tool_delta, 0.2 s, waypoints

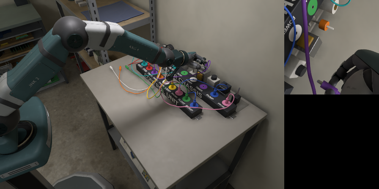R 253 542 720, 88 42 -21, 20 7 98, 0, tips 17 35 106, 19 55 108, 6 45 62. Base. Camera 1537, -5 69 72, 100 8 0

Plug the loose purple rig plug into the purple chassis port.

R508497514500499500500t502514493i503486492m500501499 B500500500
